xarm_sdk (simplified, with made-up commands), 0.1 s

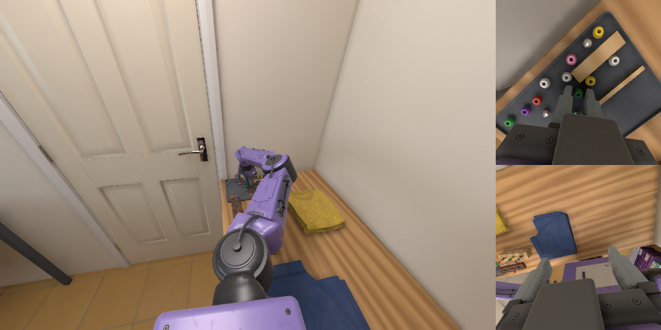R 355 47 496, 0 0 -100, 0 -100 0, 94. L 150 841 21, 17 15 -97, 67 -74 0, 22. Base. Head 84 33. Camera 59 89 635, 9 83 -55, 99 -10 0
right.set_servo_cartesian([355.3, 46.6, 496.4, -180.0, 0.1, 0.0])
right.set_gripper_position(850)
left.set_servo_cartesian([150.3, 840.6, 21.3, 179.8, -13.1, 42.2])
left.set_gripper_position(197)
base.move(0.0, 0.0, 0.0)
head.move(84.0, 33.1)

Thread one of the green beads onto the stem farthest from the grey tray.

right.set_servo_cartesian([355.3, 46.3, 496.4, -180.0, 0.1, 0.0])
left.set_servo_cartesian([150.4, 840.0, 20.9, 179.8, -13.1, 42.2])
left.set_gripper_position(97)
